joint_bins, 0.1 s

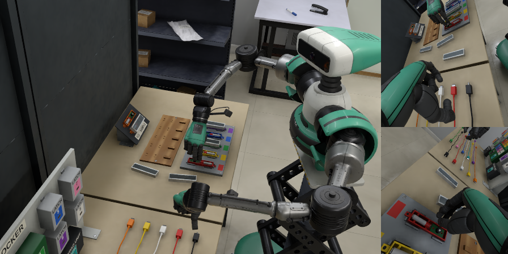R joints 85 52 -94 109 95 -44 -25, 449 -65 896, 2 3 -100, 25 97 4, 0, tips 15 41 125, 24 51 126, 6 52 125, -10 40 66, -21 39 60. L joints 98 70 -98 88 126 -69 -71, 491 310 959, 0 0 -100, -17 98 0, 25, tips 16 -19 106, 16 -74 108, 7 -44 74, -10 -40 66, -21 -39 59. Torso joints 266. Base. Camera 578 1225 1946, -6 -82 -57, -100 3 6

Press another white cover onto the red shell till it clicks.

127 119 130 118 132 125 121 0 128 131 127 127 126 128 128 126 127 128 128 127 129 128 127 128 128 128 128 128 128 128 67 128 128 128 128 128 128 128 128 128 128 128 128 128 128 128 128 128 128 128
